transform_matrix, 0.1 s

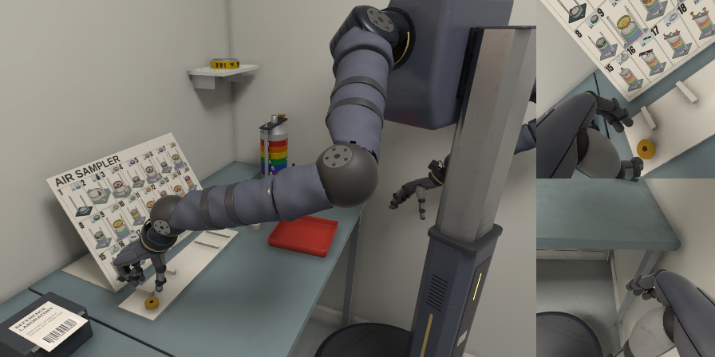R 150 -201 -13, -7 37 -93, 100 -3 -8, 96, tips 15 -12 123, 21 106 124, 4 106 125, -13 107 122, -28 104 102. L 229 667 73, 0 -1 -100, -89 -46 1, 41, tips 15 -19 124, 24 -75 125, 6 -75 125, -10 -40 66, -21 -39 60. Camera -404 827 572, 73 -56 -40, -61 -79 -1
right matrix: 0.054 0.996 -0.068 0.150 0.928 -0.025 0.371 -0.201 0.368 -0.083 -0.926 -0.013; gripper: 0.096; thumb: 0.015 -0.012 0.123; index: 0.021 0.106 0.124; middle: 0.004 0.106 0.125; ring: -0.013 0.107 0.122; little: -0.028 0.104 0.102
left matrix: 0.459 -0.889 -0.003 0.229 -0.889 -0.459 -0.006 0.667 0.004 0.006 -1.000 0.073; gripper: 0.041; thumb: 0.015 -0.019 0.124; index: 0.024 -0.075 0.125; middle: 0.006 -0.075 0.125; ring: -0.010 -0.040 0.066; little: -0.021 -0.039 0.060

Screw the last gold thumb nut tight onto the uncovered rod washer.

left matrix: 0.458 -0.889 -0.004 0.229 -0.889 -0.458 -0.005 0.667 0.003 0.006 -1.000 0.067; middle: 0.006 -0.076 0.125; little: -0.021 -0.039 0.059
